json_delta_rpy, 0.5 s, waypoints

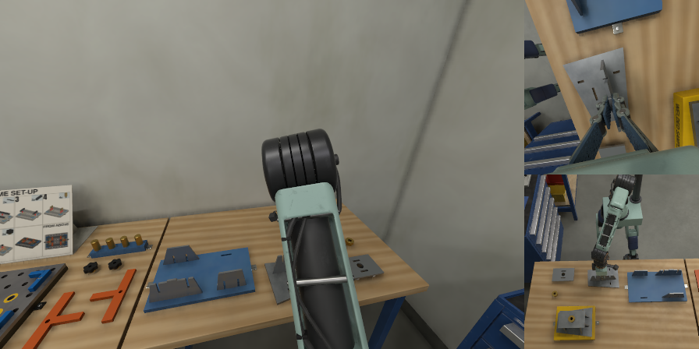R 497 -137 943, -3 -1 -100, 100 0 -3, 5. Base. Camera 10 112 1510, 88 -23 -41, -25 -97 0

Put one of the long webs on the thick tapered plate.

{"arm": {"position": {"x": -2.7, "y": 0.1, "z": -2.1}, "rotation": {"roll": 0.0, "pitch": -2.5, "yaw": 0.0}, "grip": 0.00}, "base": {"forward": 0.0, "left": 0.3, "turn_left": 0.0}}
